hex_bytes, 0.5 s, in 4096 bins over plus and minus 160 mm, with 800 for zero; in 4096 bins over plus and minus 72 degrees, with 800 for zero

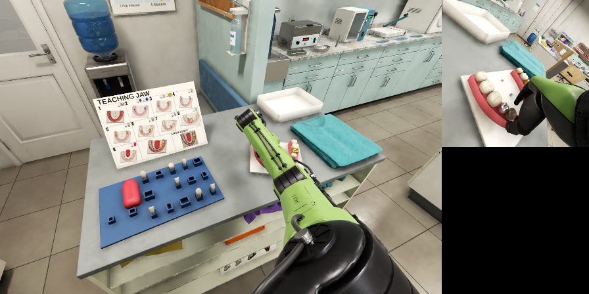R 188 597 621, 2 100 -6, 92 1 38, 24, tips 15 20 124, 15 74 125, 6 44 74, -10 40 66. Base. Head -42 42. Camera 662, 0 67 74, 100 0 0

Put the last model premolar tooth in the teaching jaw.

8EA54A4E68217BB670BDE800800800800800800800800800800800800800800800800800
